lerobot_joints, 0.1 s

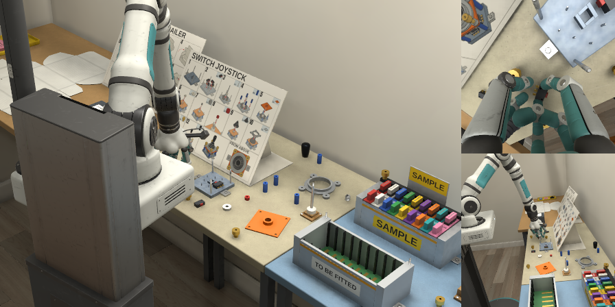R joints -29 40 123 -13 8 -121, 460 213 832, 15 5 -99, -94 30 -13, 29, tips 0 -26 147, 20 -7 146, -12 -17 93, -12 16 146, -25 -8 146. Torso joints 746. Base. Camera -980 -1042 2034, 69 50 -52, 59 -81 0
{"j1.pos": -29.0, "j2.pos": 40.3, "j3.pos": 122.9, "j4.pos": -12.9, "j5.pos": 8.1, "j6.pos": -121.1, "grip.pos": 18, "thumb_x.pos": 0.0, "thumb_y.pos": -26.2, "thumb_z.pos": 146.8, "index_x.pos": 20.0, "index_y.pos": -6.7, "index_z.pos": 146.3, "middle_x.pos": -12.0, "middle_y.pos": -16.6, "middle_z.pos": 93.1, "ring_x.pos": -12.3, "ring_y.pos": 16.5, "ring_z.pos": 146.0, "little_x.pos": -25.2, "little_y.pos": -8.1, "little_z.pos": 146.4, "t1.pos": 746.0, "forward.pos": 0.0, "left.pos": 0.0, "turn_left.pos": 0.0}

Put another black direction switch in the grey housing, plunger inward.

{"j1.pos": -25.2, "j2.pos": 35.0, "j3.pos": 124.8, "j4.pos": -9.4, "j5.pos": 11.4, "j6.pos": -124.4, "grip.pos": 9, "thumb_x.pos": 0.0, "thumb_y.pos": -26.3, "thumb_z.pos": 146.8, "index_x.pos": 13.8, "index_y.pos": -3.2, "index_z.pos": 143.6, "middle_x.pos": -11.9, "middle_y.pos": -16.6, "middle_z.pos": 93.1, "ring_x.pos": -7.6, "ring_y.pos": 12.0, "ring_z.pos": 143.0, "little_x.pos": -25.0, "little_y.pos": -8.1, "little_z.pos": 146.3, "t1.pos": 746.0, "forward.pos": 0.0, "left.pos": 0.0, "turn_left.pos": 0.0}
